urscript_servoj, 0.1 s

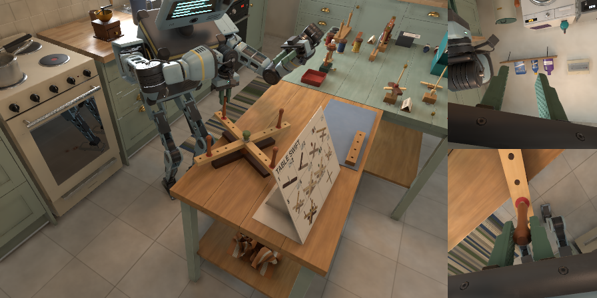R joints 136 13 -88 100 104 -94 92, 441 4 952, 0 -1 -100, -8 -100 1, 20. L joints 98 21 -4 85 97 -98 129, 575 168 1152, 11 -96 -27, 94 1 35, 36. Torso joints 327. Base. Camera 1324 -670 1661, -59 46 -67, 59 81 3
servoj([2.3699, 0.2324, -1.5275, 1.7482, 1.8131, -1.6325, 1.6082]) # right
rq_move(208) # right
servoj([1.7117, 0.3598, -0.0708, 1.4890, 1.7006, -1.7180, 2.2472]) # left
rq_move(172) # left
set_torso([0.327])
set_base([0.000, 0.000, 0.0000])

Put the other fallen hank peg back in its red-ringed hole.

servoj([2.3665, 0.2329, -1.5296, 1.7502, 1.8094, -1.6297, 1.6091]) # right
rq_move(212) # right
